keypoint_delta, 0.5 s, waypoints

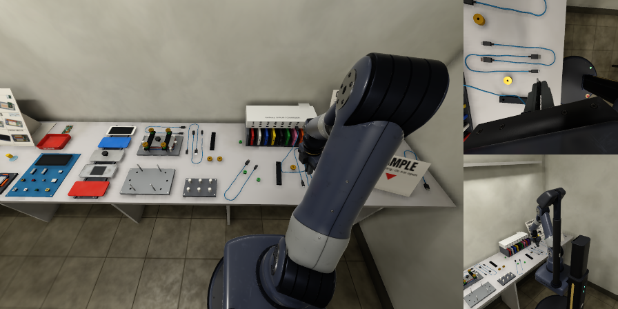R 319 623 403, 20 98 -8, 28 -14 -95, 6. Base. Head 0 52. Camera 1541, 0 79 61, 100 0 0

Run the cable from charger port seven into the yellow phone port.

R472497574462498543484505576 B500500500 E499499
